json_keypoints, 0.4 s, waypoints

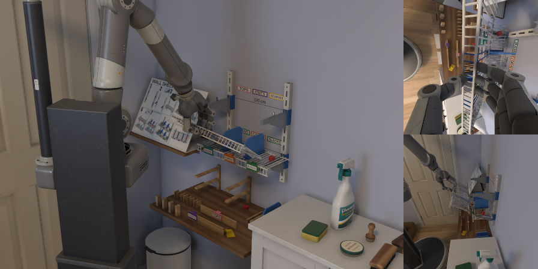R 481 -193 469, 45 -17 -88, 75 -47 47, 15, tips 0 -20 172, 30 20 176, 0 19 177, -30 20 176. Base. Camera -1366 -697 1131, 91 25 -34, 26 -97 0
{"arm": {"points": [427.6, -172.5, 574.0, 468.0, -185.3, 460.4, 494.0, -201.7, 476.8], "thumb": [0.0, -19.5, 172.5], "index": [30.3, 19.8, 176.4], "middle": [0.0, 18.7, 176.6], "ring": [-30.3, 19.6, 176.4]}, "base": [0.0, 0.0, 0.000]}

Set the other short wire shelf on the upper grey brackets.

{"arm": {"points": [422.0, -178.2, 676.2, 481.8, -208.1, 576.1, 495.0, -216.5, 588.5], "thumb": [0.0, 10.8, 155.4], "index": [30.3, 1.8, 169.4], "middle": [0.0, 1.4, 169.4], "ring": [-30.3, 0.9, 168.7]}}
